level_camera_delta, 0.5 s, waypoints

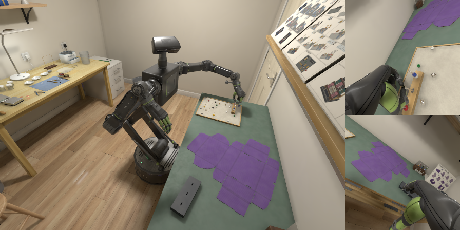R -31 584 682, 0 100 0, 89 0 -45, 96, tips 15 -12 123, 21 106 124, 4 106 125, -13 107 122, -28 104 102. L 598 753 1225, 1 100 0, -47 0 88, 1, tips 18 -34 106, 19 -57 107, 6 -44 64, -10 -42 58, -22 -41 52. Base. Camera 835, 4 60 80, 100 -6 0

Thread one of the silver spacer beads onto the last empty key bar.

R500500500 L500529500500500500499t500497498i501503498m500500500r500501501l500500500 B500500500
